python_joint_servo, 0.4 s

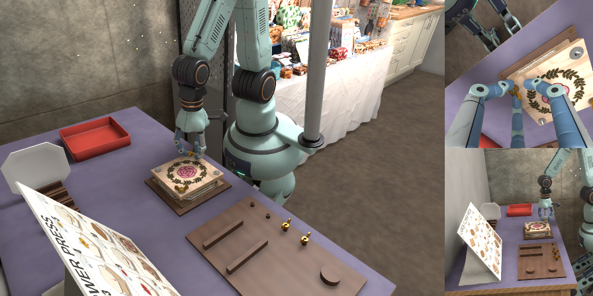R joints -10 -8 139 -4 37 -13, 262 44 65, 1 -1 -100, 90 44 0, 23, tips 0 -18 146, 16 9 147, -21 8 148. Torso joints 149. Base. Camera 690 650 560, -56 -62 -54, -75 66 1
arm.servo_j([-0.169, -0.138, 2.426, -0.069, 0.651, -0.231])
arm.gripper.move(0.023)
arm.move_thumb(0.000, -0.018, 0.146)
arm.move_index(0.016, 0.009, 0.147)
arm.move_middle(-0.021, 0.008, 0.148)
torso.move(0.149)
base.move(0.000, 0.000, 0.000)

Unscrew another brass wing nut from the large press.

arm.servo_j([-0.168, -0.134, 2.421, -0.069, 0.654, -0.038])
arm.gripper.move(0.017)
arm.move_thumb(0.000, -0.018, 0.147)
arm.move_middle(-0.010, 0.009, 0.145)
